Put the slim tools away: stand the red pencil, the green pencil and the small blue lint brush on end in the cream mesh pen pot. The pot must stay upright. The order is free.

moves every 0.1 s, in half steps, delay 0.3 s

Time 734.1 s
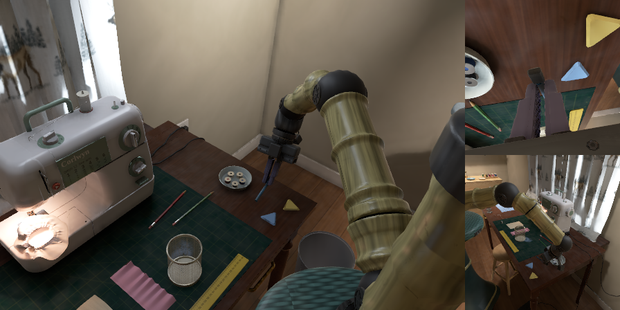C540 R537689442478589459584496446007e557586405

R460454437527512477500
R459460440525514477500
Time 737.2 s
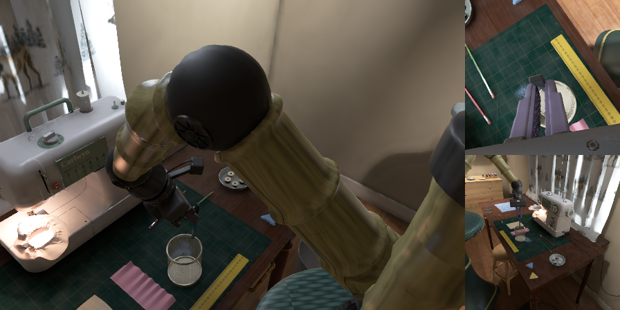C540 R490658381544586527553500415007e499549325

R496560495493500510500
R494578496
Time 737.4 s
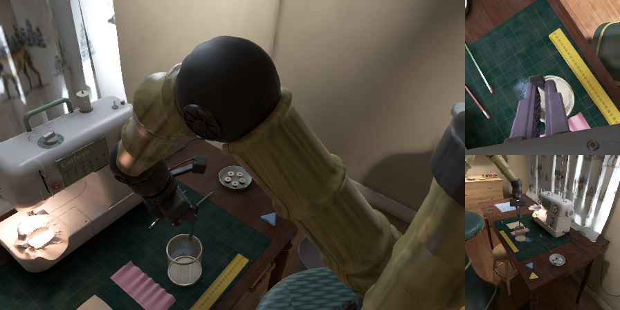C540 R489658380537590523553500415007e503546328

R495580498
R497574499
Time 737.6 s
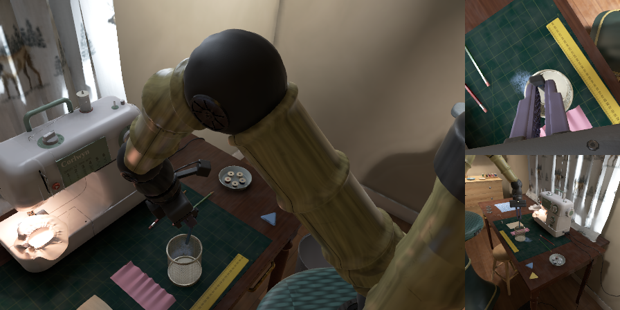C540 R488664380534592520553499415007e501548330

R497564499
R497548499
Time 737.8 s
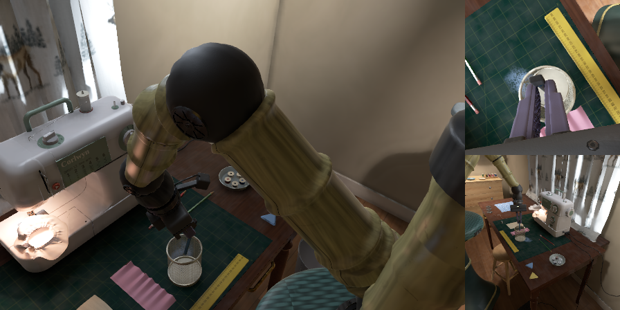C540 R488673379534592520553499415007e496554332

R499534498
R499522498
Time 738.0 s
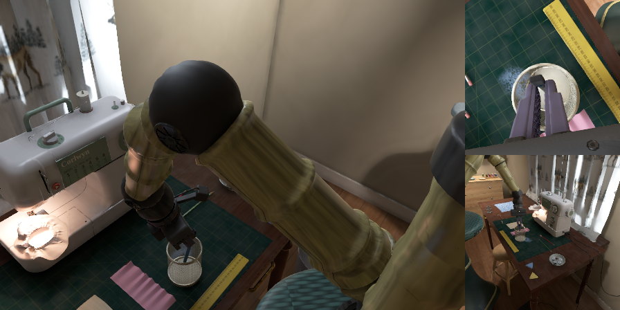C540 R488679379534592520553499415007e494557333

R500514500501500502510
R500506500500500500508
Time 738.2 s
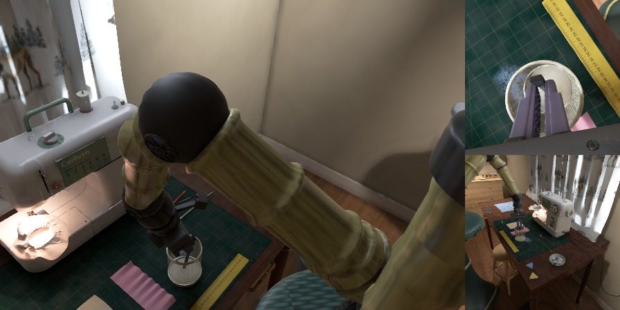C540 R487684379533592520553499415007e490562334

hold
R500500500
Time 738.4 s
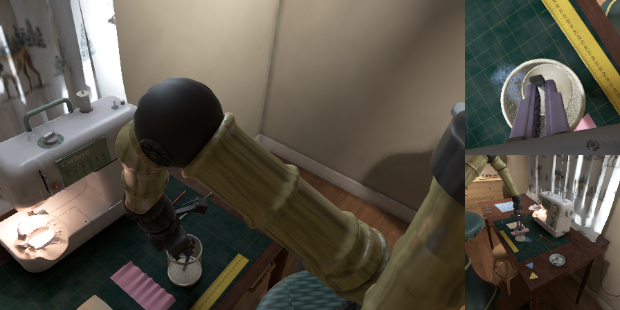C540 R487686379533592520553500415015e489563334

hold
hold
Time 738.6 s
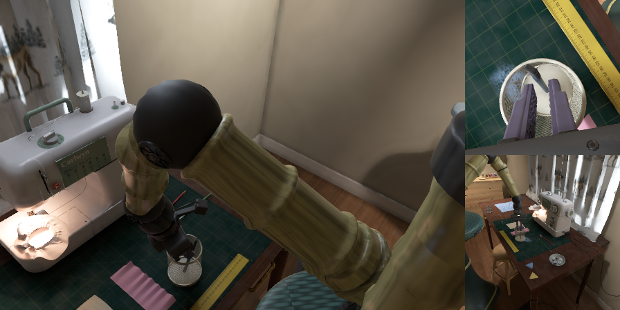C540 R487686379533592520553500415015e489563334

R498488501
R495472503
R485454516504494498500
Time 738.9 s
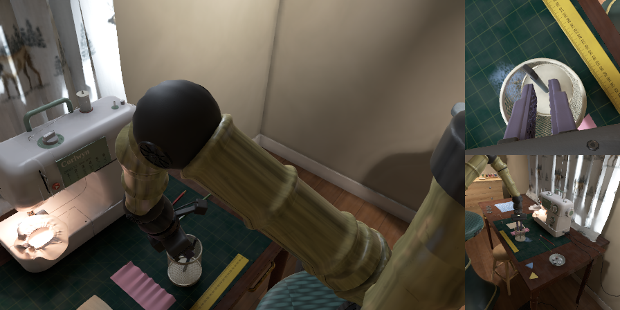C540 R487686379533592520553500415015e489563334

R474444534506488495507
R460460561510482489500
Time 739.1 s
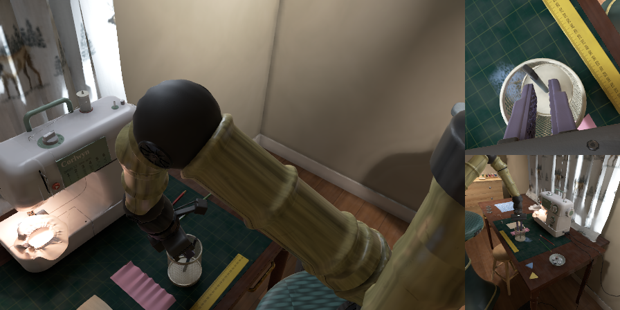C540 R487685379533592520553500415015e490562334

R452486582515476484514
R451518589516470482500e459564517
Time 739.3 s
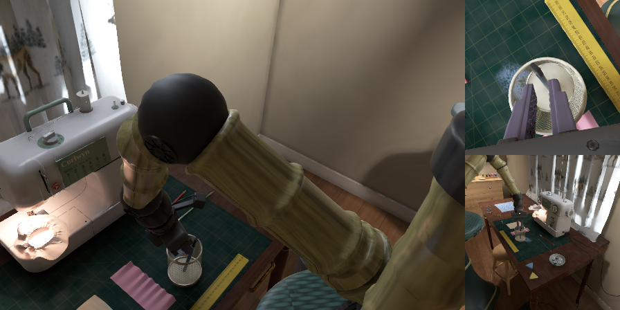C540 R485679382534591523555500417015e491559332

R456540587515470484500
R469554576514474487500
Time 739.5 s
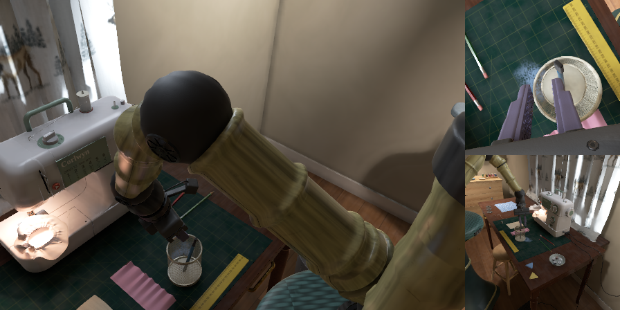C540 R481676389536589529561501421031e488563333

R481556564511480490500
R491544542508486494500
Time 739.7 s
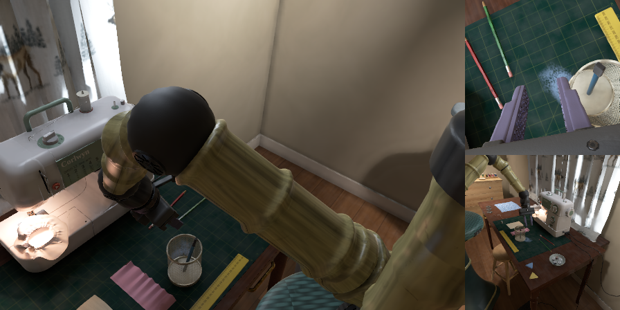C540 R475679399538584538570500428033e484571336

R500528524
R502514510502498499500
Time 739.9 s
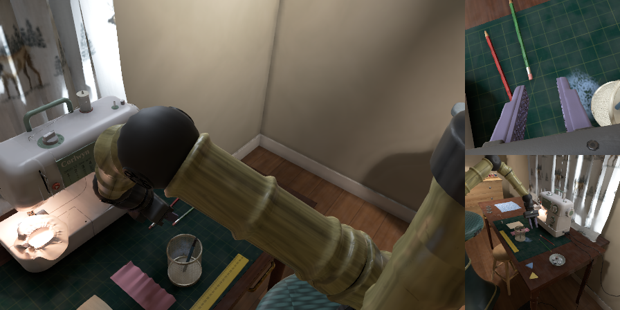C540 R473685406538581545576500435033e480580338

hold
hold
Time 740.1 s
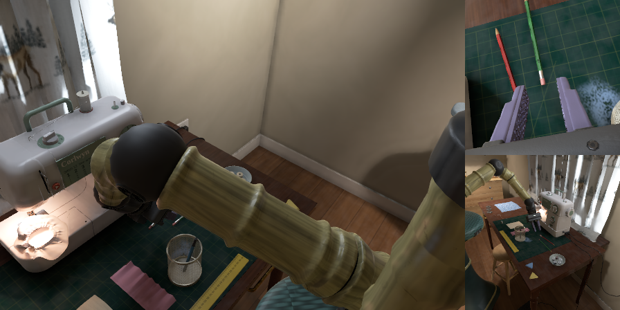C540 R472689410538579548578500438033e478584338

hold
R505508506
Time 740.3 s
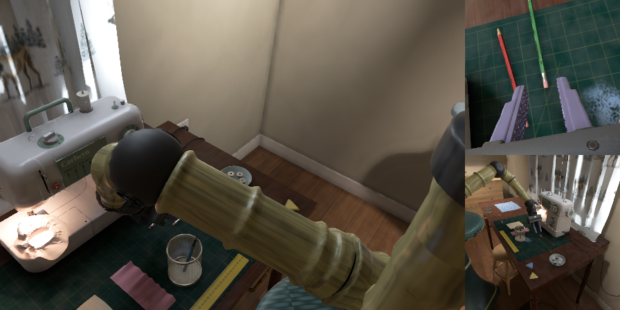C540 R472690411538579548579500438033e478584339

R511520515
R519536526
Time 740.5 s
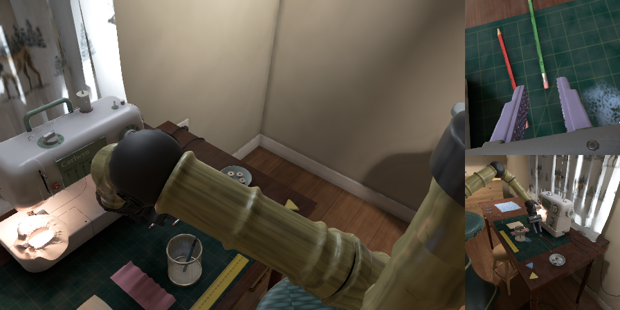C540 R472690411538579548579500438033e478584339

R524548533
R526550532
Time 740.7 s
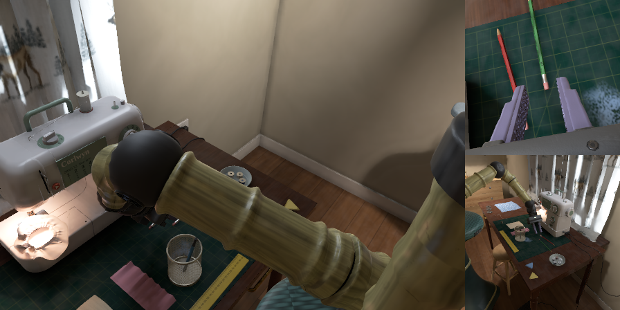C540 R473691412538579548579500438033e478585339

R521542526
R513528518
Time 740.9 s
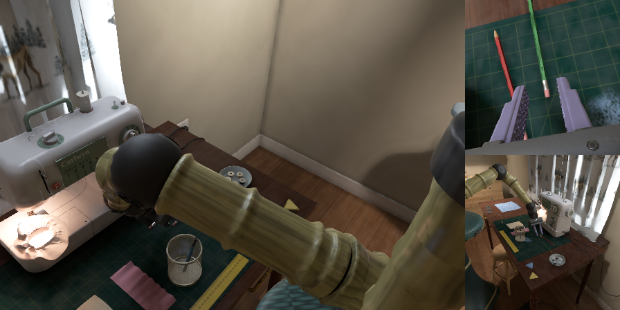C540 R475696415538579548578500438033e478588341

R508518512
hold
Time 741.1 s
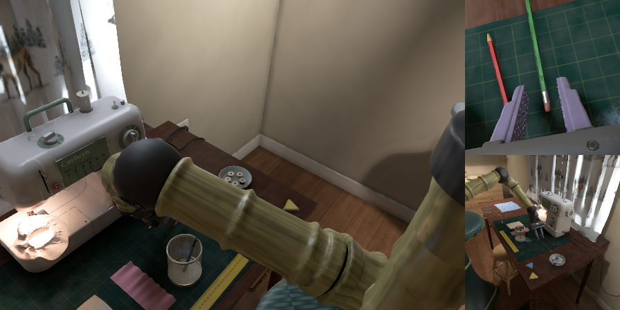C540 R479702419538579548578500438033e477594346

R503502501
hold
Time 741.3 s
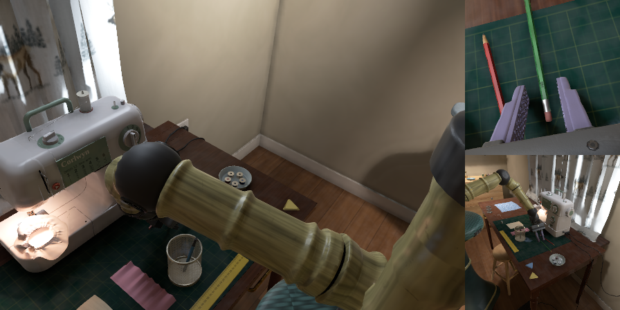C540 R479704421538579548579500438033e477596347

R502500499500500500468
hold
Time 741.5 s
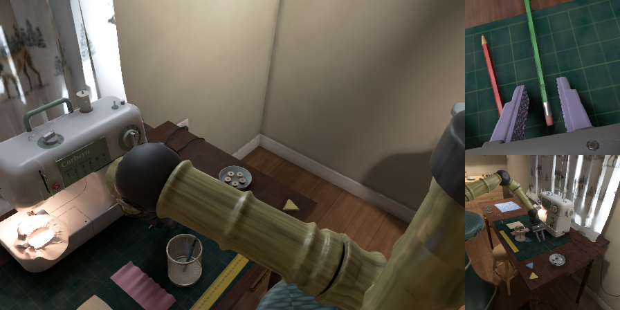C540 R480705421538579548579500438033e477596347

hold
hold
hold
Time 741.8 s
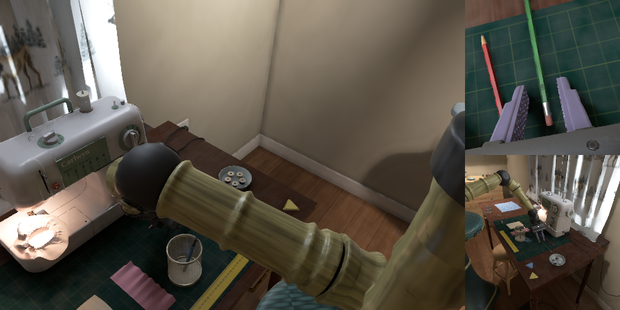C540 R480705421538579548579500438020e477596347

hold
hold
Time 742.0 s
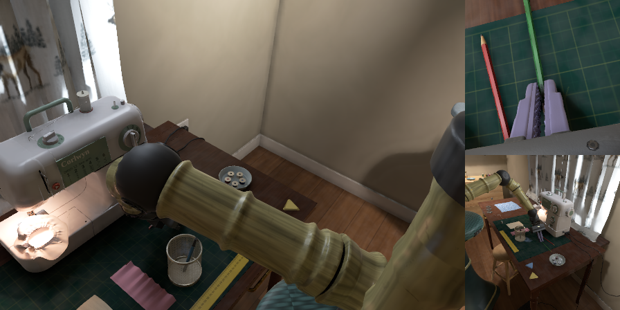C540 R480705421538579548579500438006e477596347

hold
R500488500500500500507
R499472498498500501500
R497450488492500506500
R494432474485500511500
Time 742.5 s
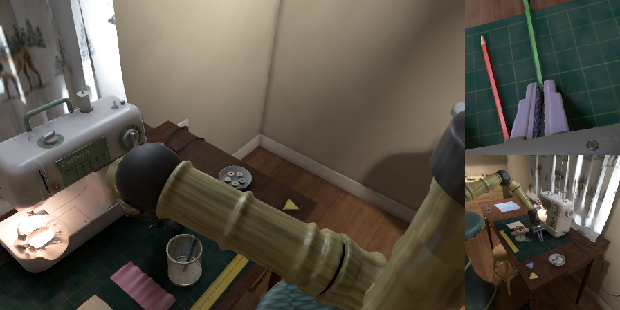C540 R480704421538579548579500438006e477596347

R491420458481500516500
R487416444475500518500
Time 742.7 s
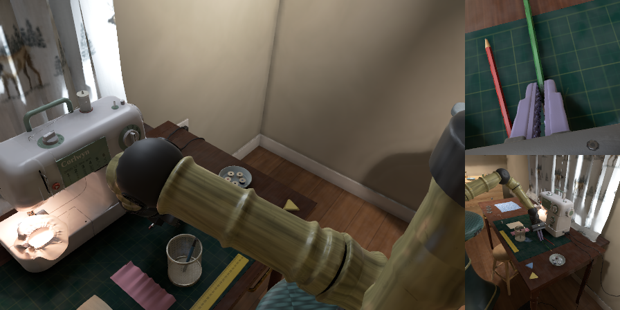C540 R479699420537581546579500438007e479590347

R487420440472500520500
R489424439470500521500
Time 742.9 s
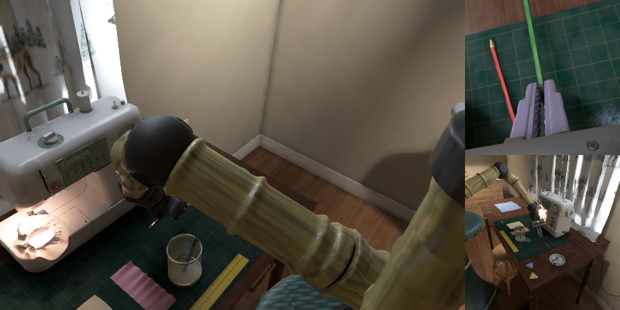C540 R479693417533584543579500438007e481585348

R491430442469500523500e588414532
R493434446469500523500e589428536
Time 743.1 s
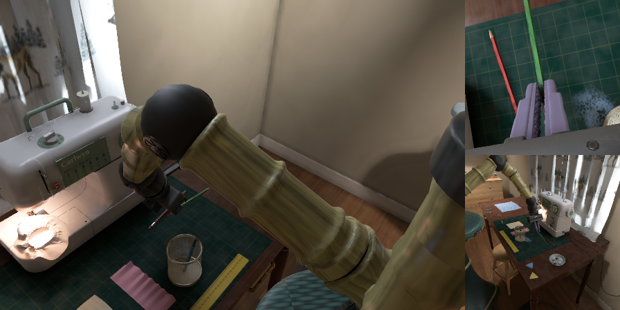C540 R477682409525591532579500438007e491567349

R495438452469500523500
R496442453469500523500
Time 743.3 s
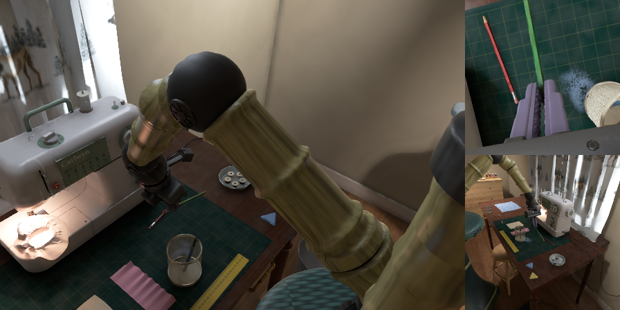C540 R475674403517596522579500438007e501557352

R498444453468500522500
R499448454468500522500
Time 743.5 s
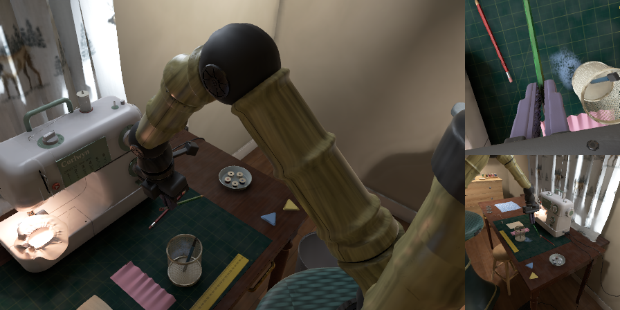C540 R475667397508599511579500438007e510551355

R499450456469500523500
R501454455469500523500
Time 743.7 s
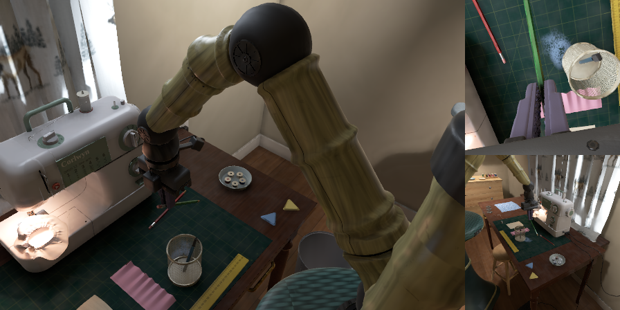C540 R474661392500600500579500438007e518546357

R500456452469500523500
R500458449470500521500
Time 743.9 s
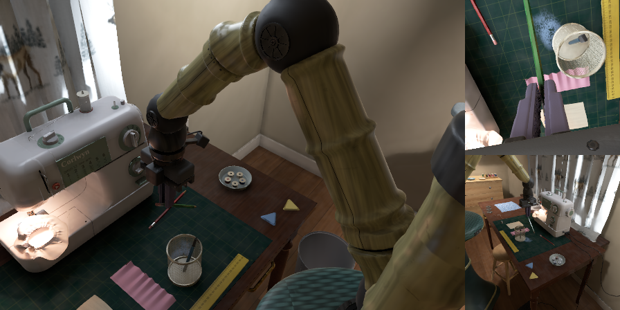C540 R474656388491599489579500438007e525543359

R500464447472500520500
R499470450475500518500
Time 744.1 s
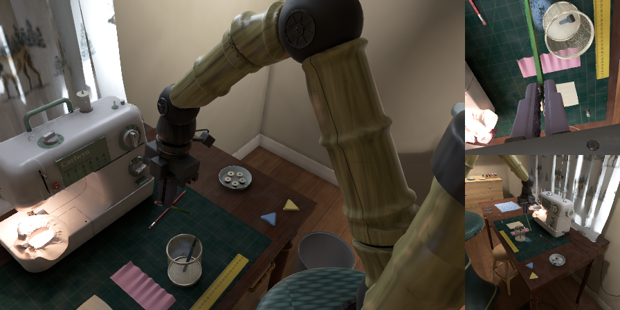C540 R474651383483596478579500438007e532541361

R497480460482500513500
R497490470488498508500
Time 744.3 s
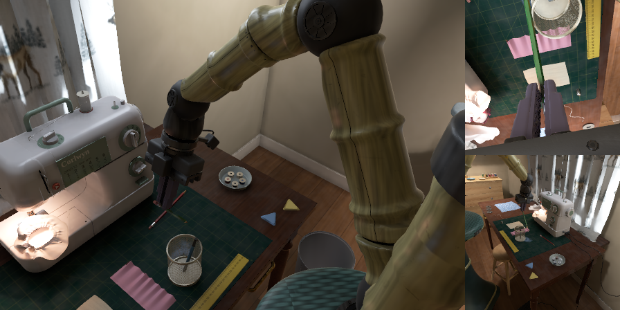C540 R474647377476592469579500438007e537540362

R500496485
hold
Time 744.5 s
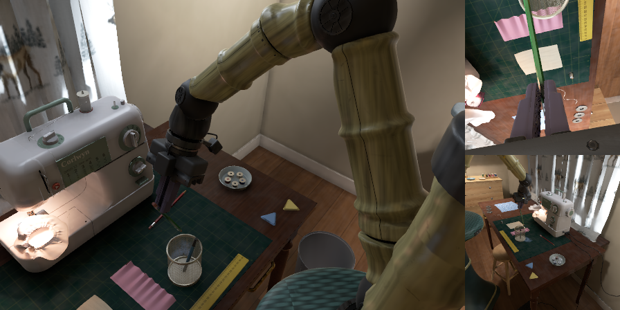C540 R474644372471588463579500438007e539539362

R500500500
hold
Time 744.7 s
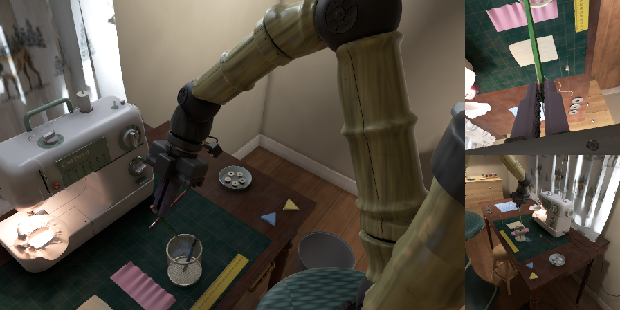C540 R474644371470587460579500439007e540539362

hold
hold
R501510502
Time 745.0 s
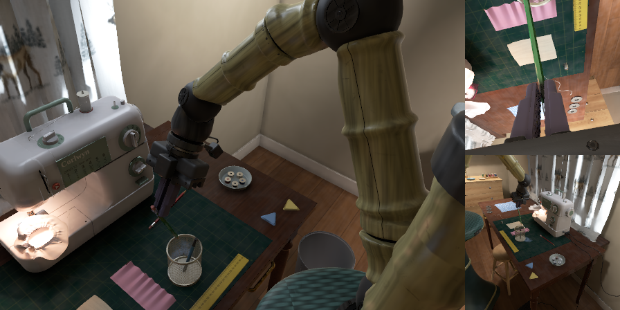C540 R474644370470587460579500439007e540539362

R504522503
R505542506
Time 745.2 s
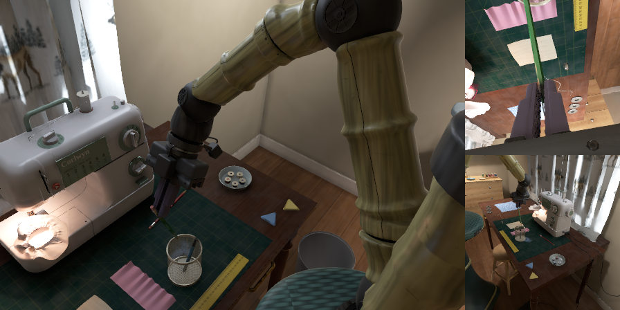C540 R473644371470587460579500439007e540539362

R507558510
R508570512
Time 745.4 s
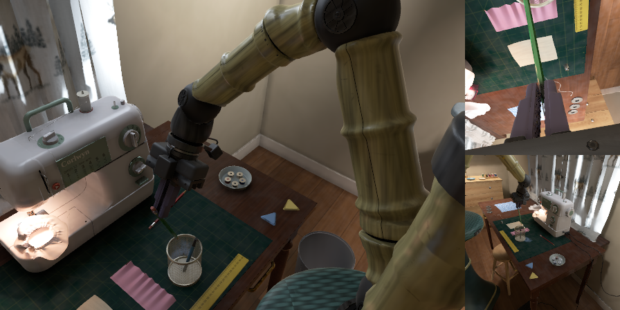C540 R474646371470587460579500439007e540540364

R508574512
R510568511
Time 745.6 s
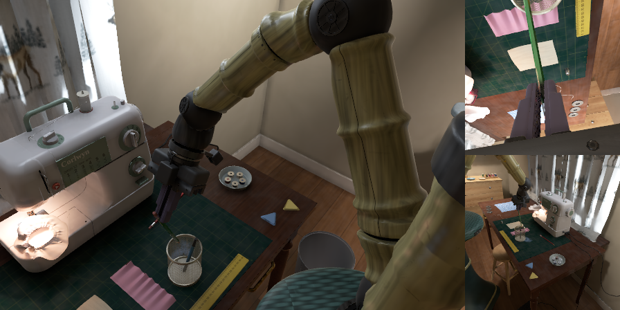C540 R474652372470587460579500439007e538543368

R509558509
R505546506
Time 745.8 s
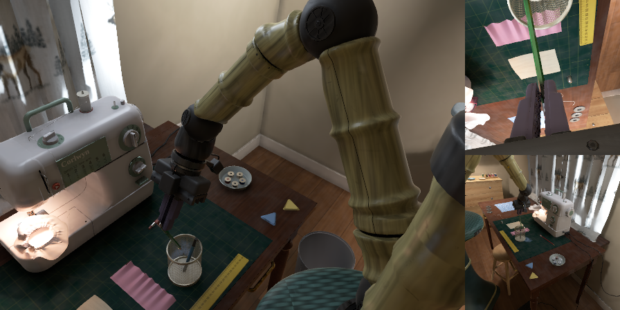C540 R475660373470587460579500439007e536548373

R504534505
R502520504
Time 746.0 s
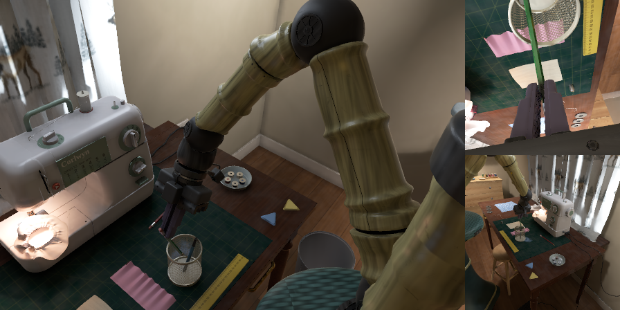C540 R476667374470587460579500439007e535552377

R503512501500500500510
hold
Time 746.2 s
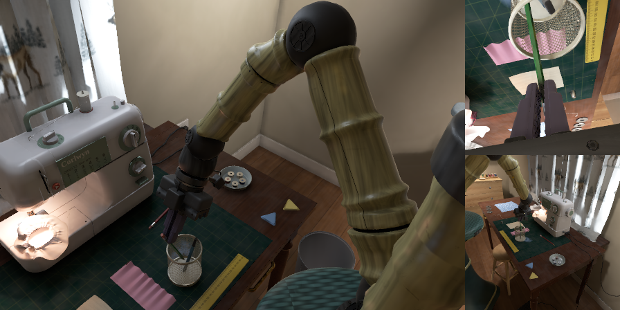C540 R477671375470587460579500439007e535554380

hold
hold
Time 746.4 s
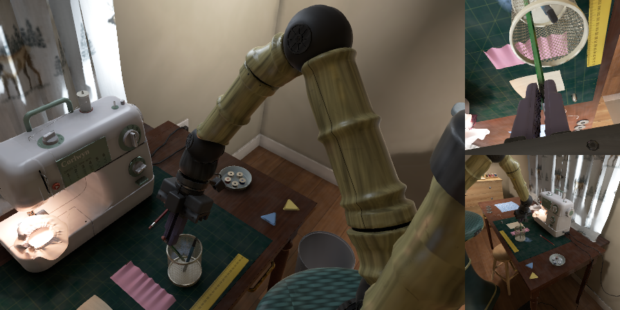C540 R477672375470587460579500439013e534555380

hold
hold
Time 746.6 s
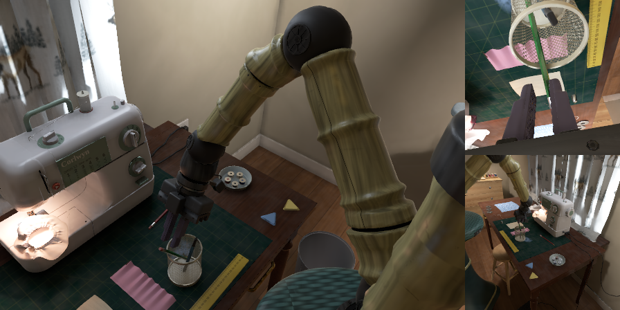C540 R477673375470587460579500439017e534556381

R503490505
R509482514
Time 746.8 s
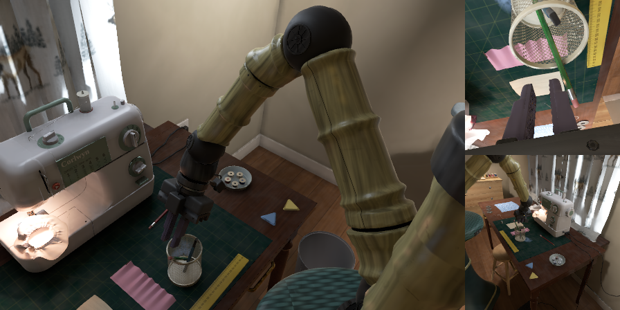C540 R477673375470587460579500439017e534556381

R518476534
R525474553499498503503
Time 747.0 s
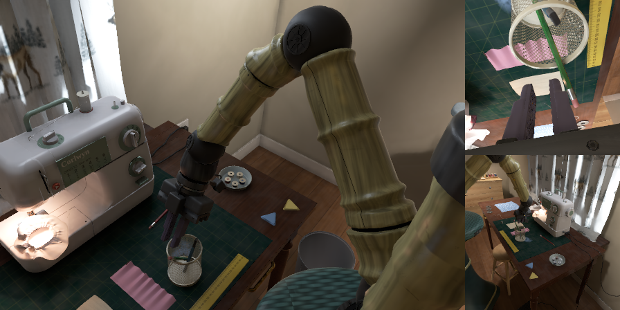C540 R477672375470587460579500439017e535555380

R526482574497496504500
R526496589495496503512
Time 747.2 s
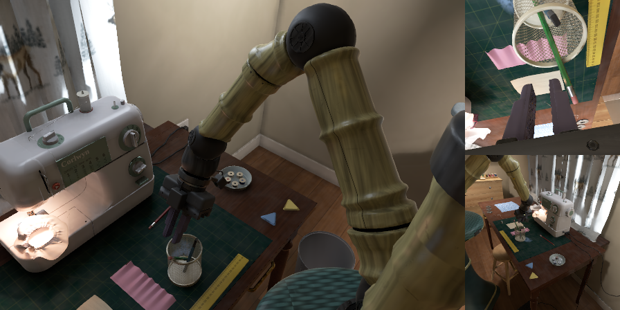C540 R479670378470587461579500439017e537554380

R519506597495494503500
R513512598495494503500
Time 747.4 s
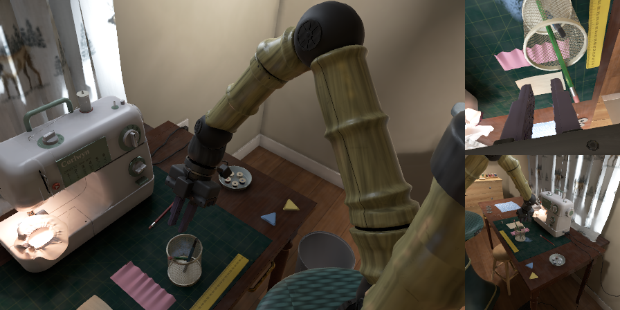C540 R482667386469586459580500440020e540554382

R504518598495494503500e505568553
R496524595495492503500
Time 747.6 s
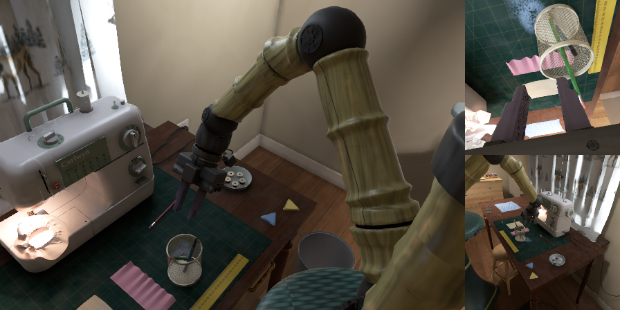C540 R484668394469585457581500441032e541556384

R489528594495492504500
R481530591495494504500
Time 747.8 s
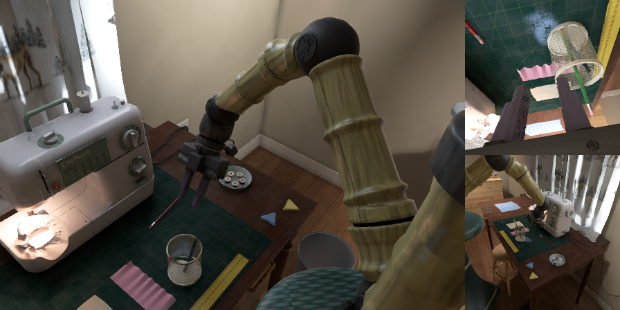C540 R485669404469584455582499443032e542562389

R475532580495496504500
R474534572497496504500
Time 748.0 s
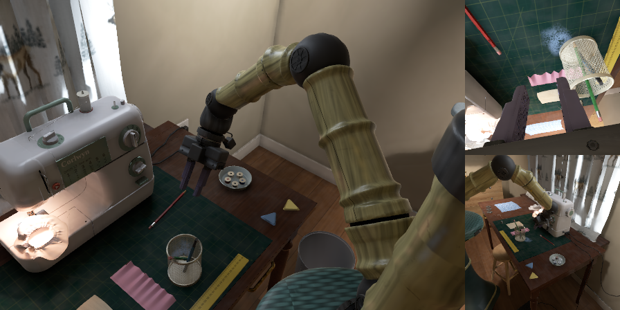C540 R484673417470582451584499446032e541576397

R471536562499496503500
R472538548498498501500
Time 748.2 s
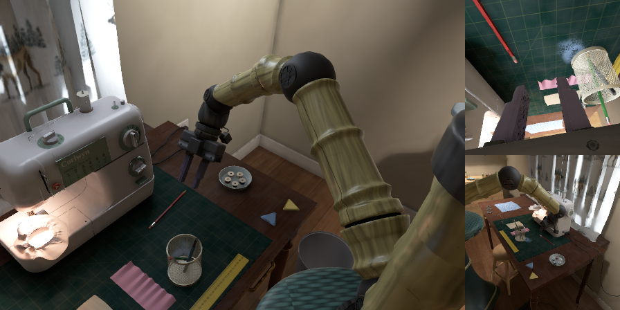C540 R482675424469581450585499448032e539581400

R475538536498498501500
R482532519
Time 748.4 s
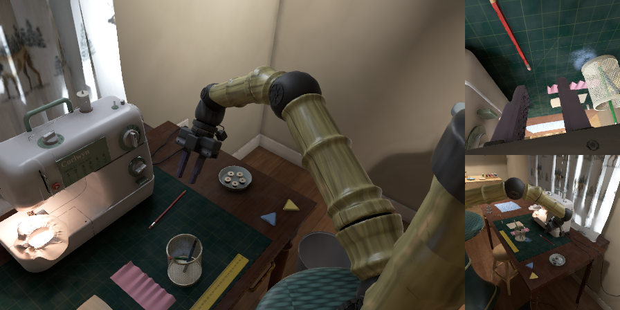C540 R479680433470580448586500450032e534598404

R490524507
R496510502501500502500
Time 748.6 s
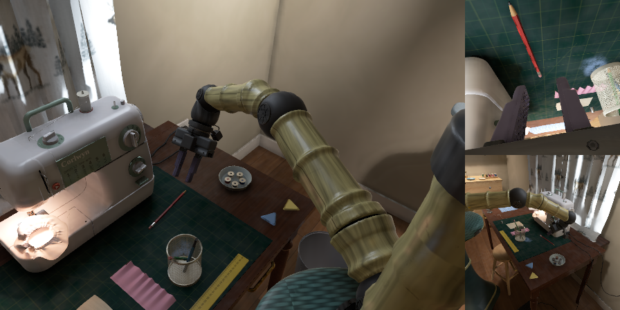C540 R477684436470579447587499450032e532604404

hold
hold
